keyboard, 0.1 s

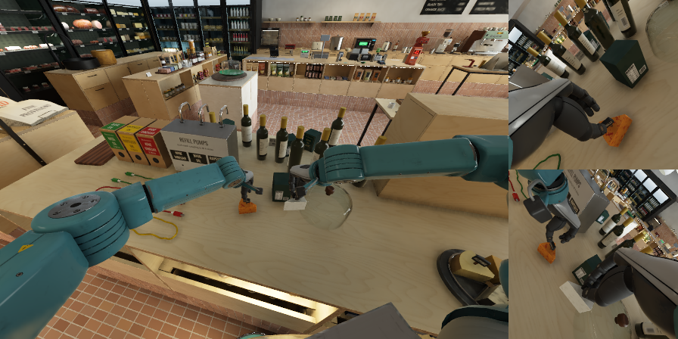R 133 409 357, 0 100 0, -27 0 96, 3, tips 15 36 124, 22 53 125, 4 55 125. L -29 495 432, 0 100 -1, -22 -1 -97, 27, tips 15 -26 125, 21 -68 126, 4 -68 125. Base. Camera 601, 0 65 76, 100 0 0

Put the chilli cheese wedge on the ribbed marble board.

R> x3 L> f5
